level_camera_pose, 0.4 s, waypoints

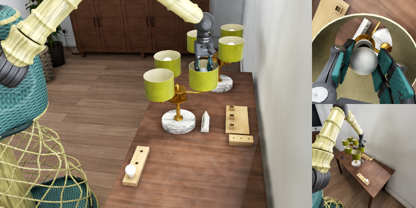R 178 620 1240, 0 100 0, -100 0 -8, 42. Base. Camera 937, -4 53 84, 100 7 0
R544655560500600500400500492042 B500500500

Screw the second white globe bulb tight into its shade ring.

R544655560500600499434501575040
